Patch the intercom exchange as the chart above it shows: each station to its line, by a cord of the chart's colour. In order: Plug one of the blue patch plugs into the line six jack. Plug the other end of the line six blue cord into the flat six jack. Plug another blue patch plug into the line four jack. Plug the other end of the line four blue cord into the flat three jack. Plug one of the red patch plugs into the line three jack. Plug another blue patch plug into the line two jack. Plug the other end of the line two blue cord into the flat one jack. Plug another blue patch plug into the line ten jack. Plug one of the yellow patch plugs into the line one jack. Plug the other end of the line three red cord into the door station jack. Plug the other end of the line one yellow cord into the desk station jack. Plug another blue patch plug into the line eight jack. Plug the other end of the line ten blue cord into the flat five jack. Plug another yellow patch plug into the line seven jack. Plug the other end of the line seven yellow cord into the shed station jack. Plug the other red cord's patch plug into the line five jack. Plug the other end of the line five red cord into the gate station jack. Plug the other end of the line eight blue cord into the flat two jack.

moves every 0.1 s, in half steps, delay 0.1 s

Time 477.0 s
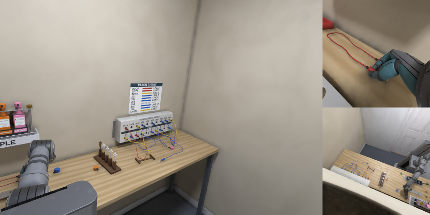C515 R321691473470586460420500560002t514529604i514549606m505537555e388609421

R521428501500500503500t502514496i502486495m500501498
R541404500499500507500t503508498i501491497
R572390499496500510500t502507498i500492497
R599388499493502513500t502507498
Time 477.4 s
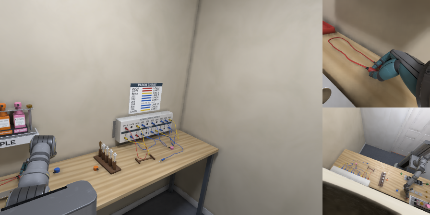C515 R324683473469586460420499560003t513529604i514550606m505538553e391601420

R624396499493504516500t502509497i501490496
R640406497494508519500t502511496i502489496
R653424495494512519500t502513496i502488496
R658440495495518517500t502515495i502487495e592436471
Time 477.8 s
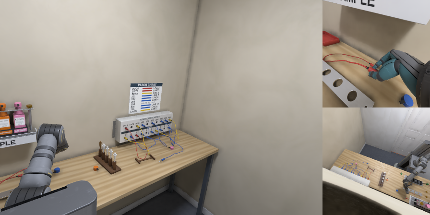C515 R340667473461583459422494562003t513528604i513549605m505538553e402587418

R665460493498526514500t502516494i502485494
R668476493500532511500t502517494i503484494
R671496493503536506500
R668512493504540498500
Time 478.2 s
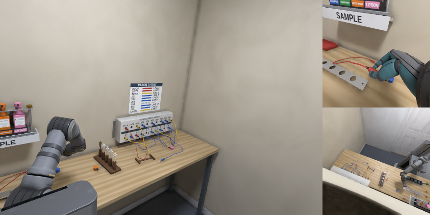C515 R364659472450578463430489571002t513529604i513550605m505538553e416577413

R662534493503544491500t502514496i502486495
R657552493502546486500t502508498i501491497
R648572494498544482500t502507498i500492497
R640586494495540479500
